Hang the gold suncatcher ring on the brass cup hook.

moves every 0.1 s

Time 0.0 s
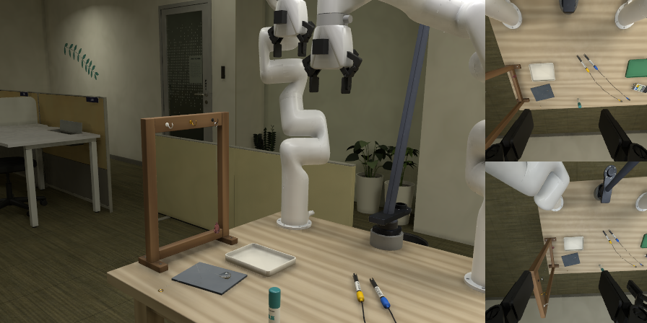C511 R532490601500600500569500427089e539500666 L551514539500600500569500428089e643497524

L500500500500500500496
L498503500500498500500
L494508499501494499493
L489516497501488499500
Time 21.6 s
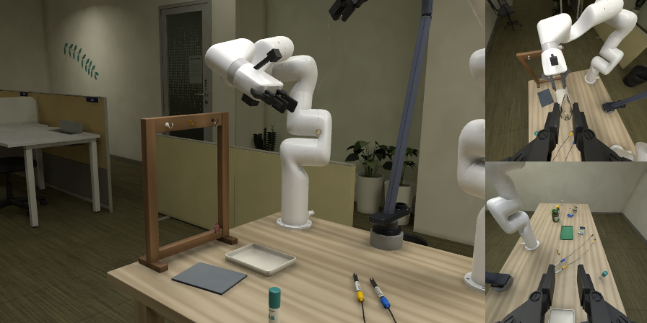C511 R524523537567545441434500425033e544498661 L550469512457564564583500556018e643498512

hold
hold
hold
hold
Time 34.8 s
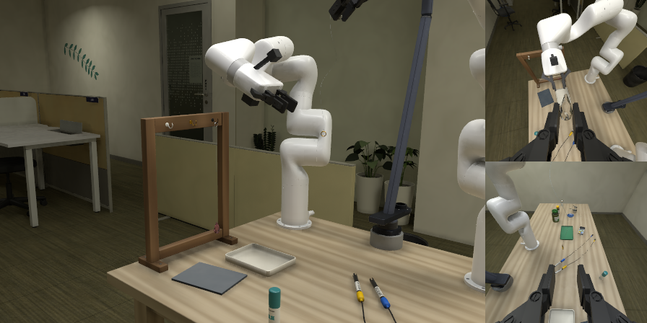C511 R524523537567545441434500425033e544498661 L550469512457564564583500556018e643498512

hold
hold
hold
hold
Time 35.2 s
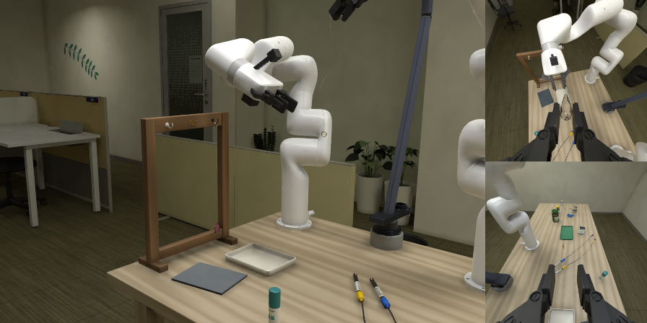C511 R524523537567545441434500425033e544498661 L550469512457564564583500556018e643498512

hold
hold
hold
hold
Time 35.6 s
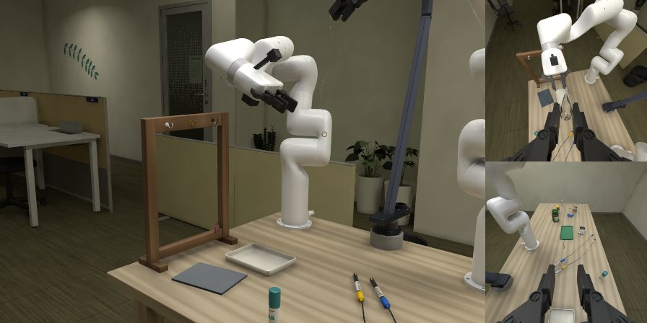C511 R524523537567545441434500425033e544498661 L550469512457564564583500556018e643498512

hold
hold
hold
hold
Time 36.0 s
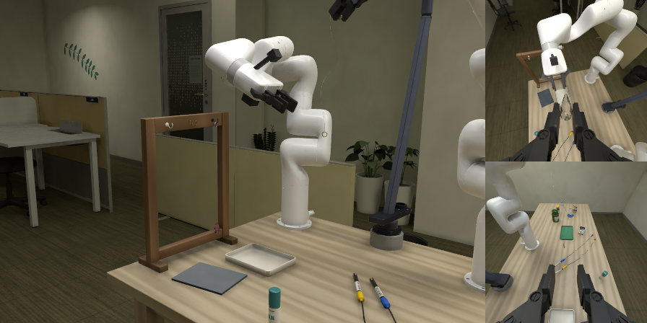C511 R524523537567545441434500425033e544498661 L550469512457564564583500556018e643498512

R503501500500503500500
R507502499500507500500
R512502499500513500500
R514503498500517500500
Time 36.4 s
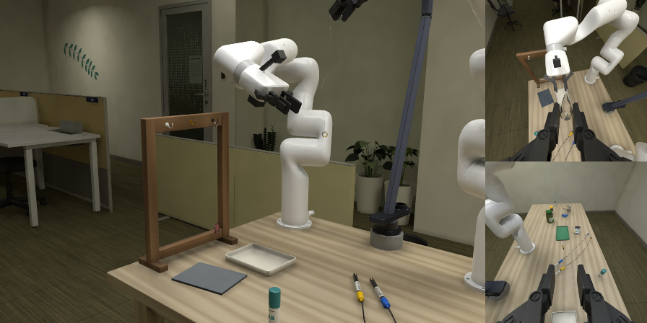C511 R527523536559545433425500434033e546500666 L550469512457564564583500556018e643498512

R516502498500519500500
R517504498500520500500
R517503498500520501500
R517504498500521501500
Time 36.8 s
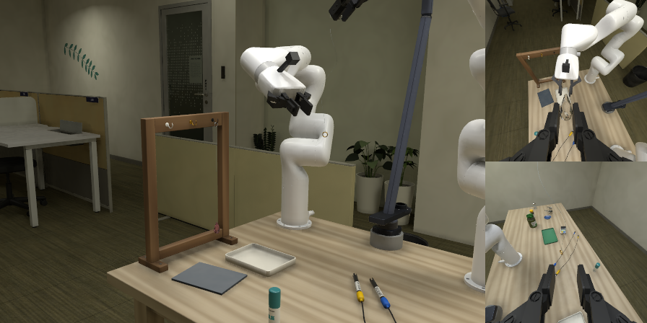C511 R534525535540546420411500455033e555506677 L550469512457564564583500556018e643498512

R516504498500520500500
R516505497500520500497
R516505497500520500500
R517505496499520501500
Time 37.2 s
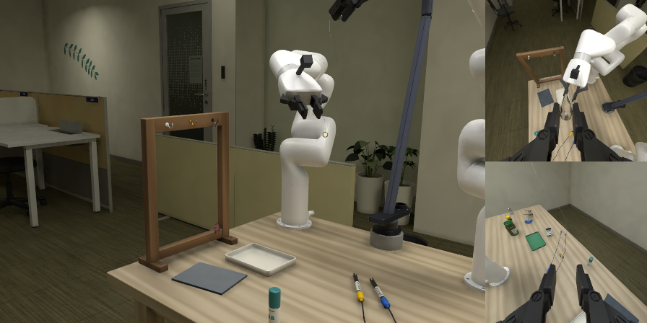C511 R540526534517546413402501481030e565512682 L550469512457564564583500556018e643498512

R516504496499520501500
R516505495500520500500
R515505494500520500500
R515507493500520500500
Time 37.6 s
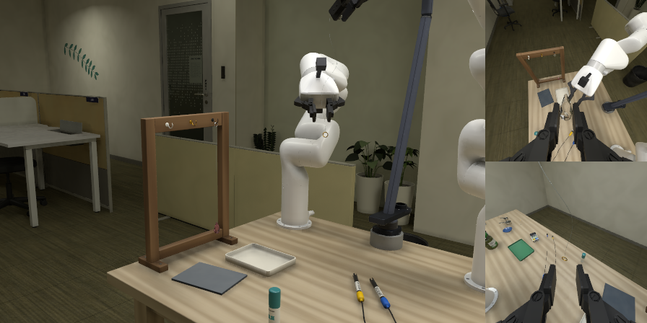C511 R546528532492546411400500509030e579518681 L550469512457564564583500556018e643498512

R513507492500519500500
R511507490500519500500
R507509488500519500500
R504508487500519501500
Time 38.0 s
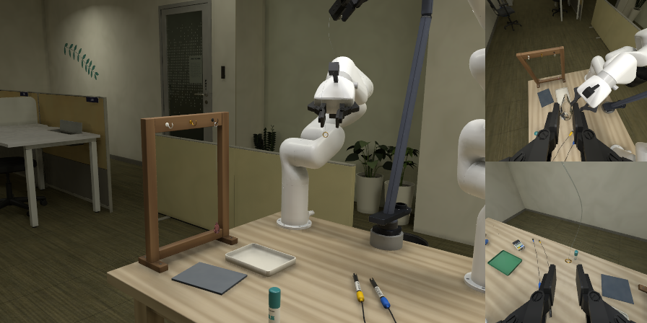C511 R550531527469546416406500534030e596529674 L550469512457564564583500556018e643498512

R499508490500516500500
R499505492500512500500
R498502496
hold
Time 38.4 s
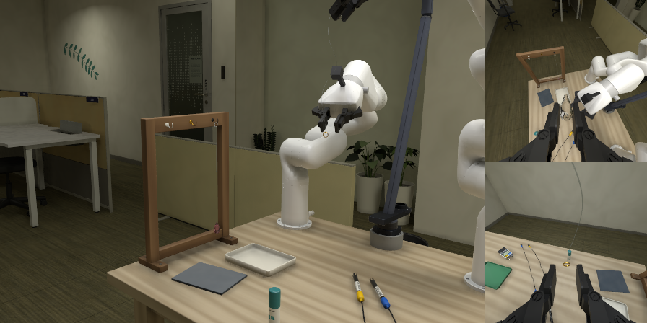C511 R549533525458546422412500547030e605537666 L550469512457564564583500556018e643498512

hold
R499500500500500500500
hold
R498502497500500500497
R496505491
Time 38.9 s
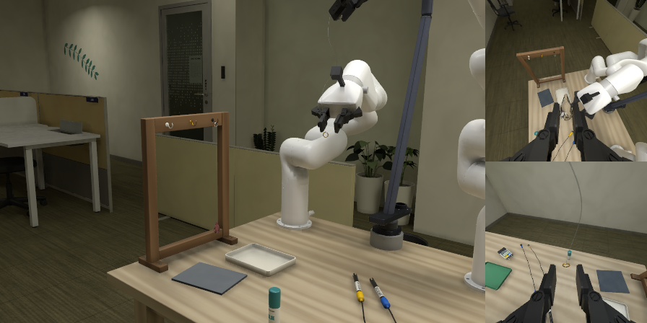C511 R549534524458546422412500547029e605536666 L550469512457564564583500556018e643498512

R493507486
R492508484
R494506487499499500500
R497503493
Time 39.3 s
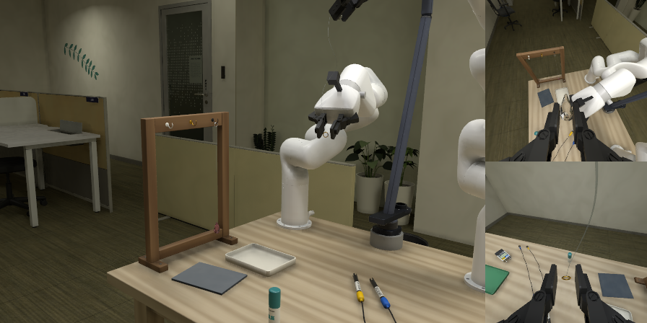C511 R546536518458545421412500547027e604532661 L550469512457564564583500556018e643498512

hold
hold
R500500500500500500483
hold
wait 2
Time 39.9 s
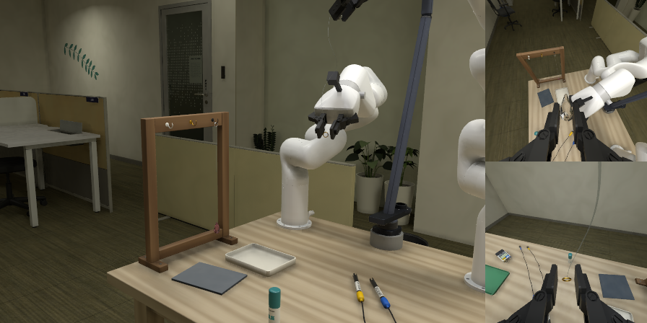C511 R546536518458545421412500547023e604531660 L550469512457564564583500556018e643498512

hold
hold
hold
hold
R500500500500500500496
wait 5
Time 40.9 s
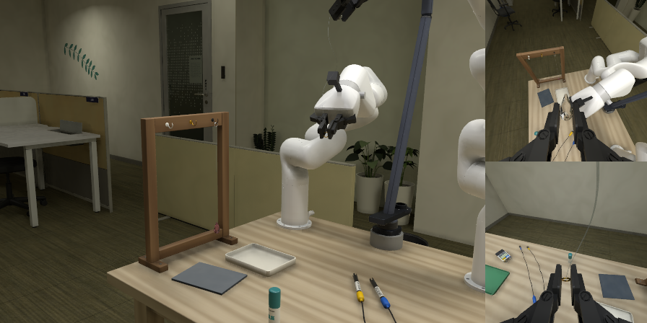C511 R546536518458545421412500547013e604531660 L550469512457564564583500556018e643498512

hold
hold
hold
R496499502502498500500 L500505498
R492497504505496499500e492490502 L500512497501501500500
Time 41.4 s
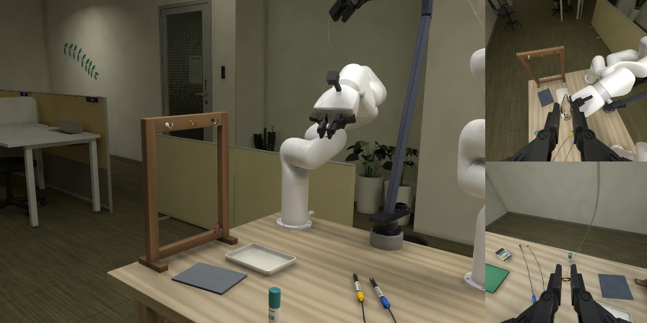C511 R545536519459546421411499545013e603530661 L550470511457564564583500556018e643497512

R486495508507494497500 L500520496502501501500
R483493510509492496500 L499526496502500501500
R477493513510492496500 L497527497502500502500
R473492515510491496500 L493528499502500502500
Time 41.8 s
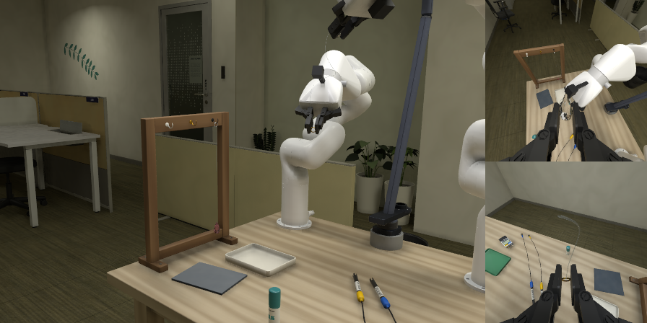C511 R537534523470558424407499536013e596522662 L549480510457561566584500555018e651496515

R472492516510491496500 L490527501502500501500
R471491517511491496500 L490527502502499501500
R472492517511491497500 L489528503502500501500
R471491517511491497500 L488528503502500502500
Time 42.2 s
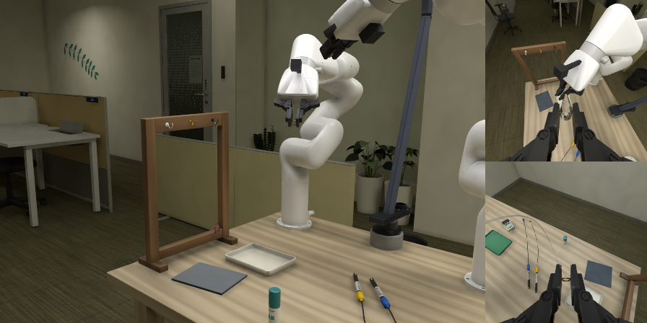C511 R526530530482569430403499524013e587514663 L545491511456558568584500554018e656496517

R471493517511492497500e482483490 L487528504502500502500
R472493517511491498500e482484488 L486528504502499502500
R472494516511491499500 L485529506502500502500
R470494517511491499500 L484530507502500502500
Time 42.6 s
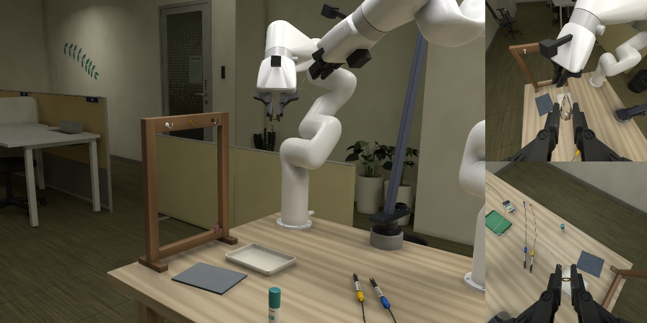C511 R516528536491578438401499513013e580507659 L540501512455556570584500555018e658496518

R472495516511492499500 L483532507502500501500
R472496516511492499500 L482531509502499501500
R472497516512491499500 L480533510502500501500
R471498517512491499500 L478533512502500502500
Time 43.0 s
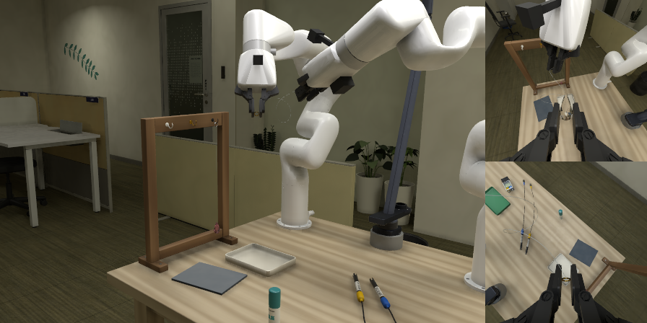C511 R505526543499586450400499501013e570502654 L533514516454553571584500554018e656496518

R472498517511491500500 L477534512502500502500
R472499516511491501500 L476534515502500502500
R472500516511491501500 L475535516502499502500
R472501516511492501500 L473536517503499502500
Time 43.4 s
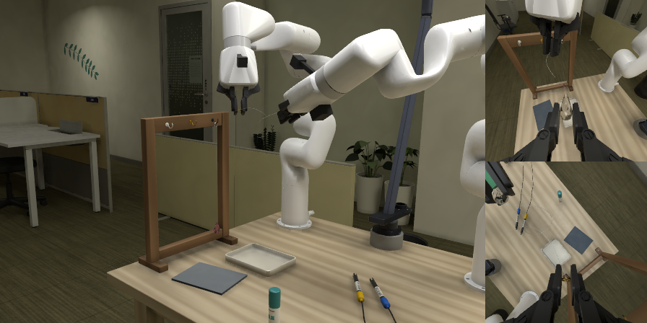C511 R493526550504594465401500487013e560498648 L522529522453549573584500554018e650496518

R472502517511492502500 L471537519
R472501517511491503500 L470537520502500501500
R473503517511491502500 L469538521502500502500
R473503516511491502500 L467538522503499502500
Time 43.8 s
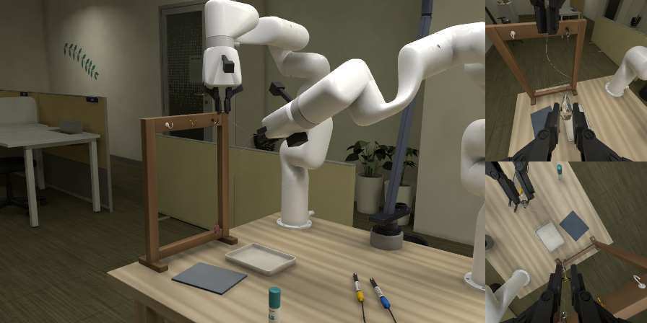C511 R483527556505597478403499476013e551496643 L511542529452546575584500554018e640498517

R473503516511491503500 L465539525503499502500
R473504516511491504500 L464539525e463513505
R475504515510491504500 L465538525502500502500
R478504514510491504500 L466538524502500502500
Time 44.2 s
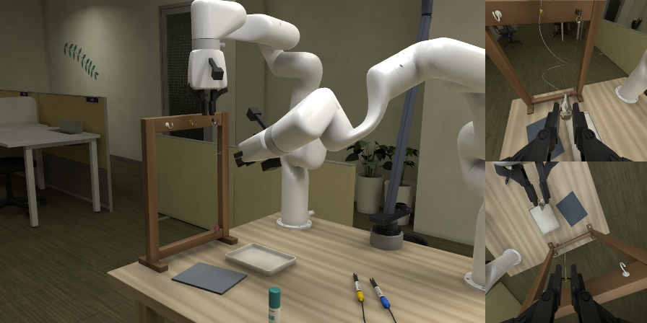C511 R471528564502600494407500463013e543496638 L496560540452543576584500553018e626503519

R482503511510491505500 L469538522502499502500
R486502509511491505500 L471537523503499502500
R490502505510491505500 L474536522503499502500
R492502505510492505500 L476537519502500502500
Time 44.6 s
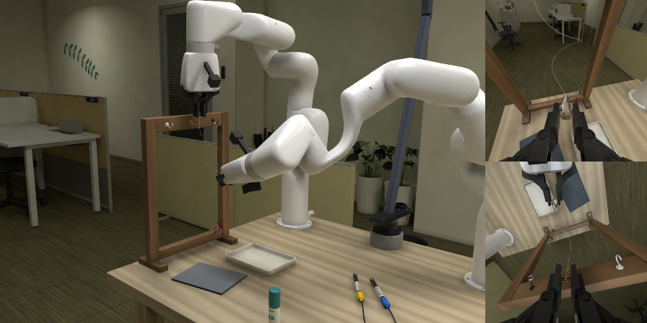C511 R466529567497600507412500453013e539496635 L486573548451540578584499554018e613510520

R496501502509491506500 L479536518502500502500
R499501501510491507500 L481535517502499502500
R501501500509491507500 L482535517503499502500
R501501500509491507500 L482534518503500502500
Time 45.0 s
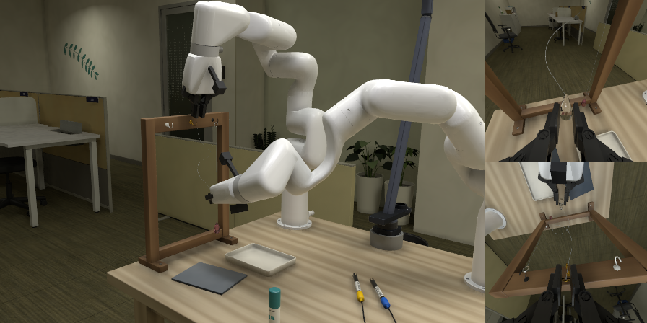C511 R465530568485597519419499441013e539496634 L477589556450536579584499554018e602520521

R501500500509491507500 L482532516502500502500e478526506
R501500500509491507500 L483529514502499502500
R501500500508491507500 L485525513
R501501500508492507500 L488523512501499501500
